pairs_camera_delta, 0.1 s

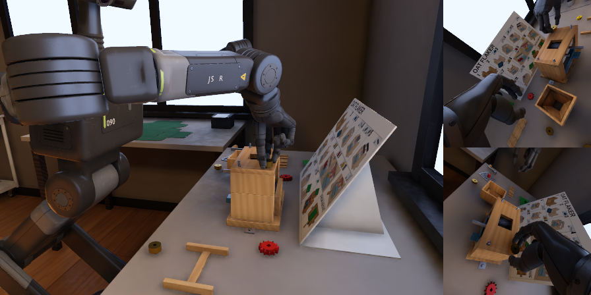R 101 26 655, 2 96 27, 50 -25 83, 29, tips 15 25 124, 24 69 125, 6 69 125, -10 40 66, -22 39 60. L 124 -118 961, 2 96 28, -68 -19 71, 26, tips 15 -26 124, 24 -67 125, 6 -67 125, -10 -40 66, -22 -39 59. Base. Camera 377, -2 -96 -28

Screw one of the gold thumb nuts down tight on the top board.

R: position x=+0 y=+0 z=+1 rotation rx=-0.7 ry=-25.4 rz=-7.2 grip=-1 thumb thumb_x=+0 thumb_y=+0 thumb_z=+0 index index_x=+0 index_y=-1 index_z=+0 middle middle_x=+0 middle_y=+0 middle_z=+0 ring ring_x=+0 ring_y=+0 ring_z=+0 little little_x=+0 little_y=+0 little_z=+0 | L: position x=+0 y=+0 z=+0 grip=+1 thumb thumb_x=+0 thumb_y=+0 thumb_z=+0 index index_x=+0 index_y=+1 index_z=+0 middle middle_x=+0 middle_y=+0 middle_z=+0 ring ring_x=+0 ring_y=+0 ring_z=+0 little little_x=+0 little_y=+0 little_z=+0 | base forward=+0 left=+0 turn_left=+0.0
